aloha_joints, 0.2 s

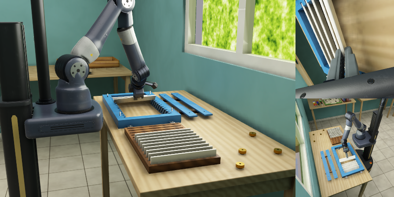R joints -21 47 111 91 40 -60, 394 280 44, 5 71 -71, -1 -71 -71, 5. Torso joints 524. Base. Camera 4 -1312 448, 27 93 -24, 96 -28 0
[-0.362, 0.819, 1.933, 1.580, 0.698, -1.048, 0.05, 0.524, 0.000, 0.000, 0.000]

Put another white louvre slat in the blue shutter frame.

[-0.378, 0.854, 1.905, 1.582, 0.705, -1.042, 0.00, 0.523, 0.000, 0.000, 0.000]
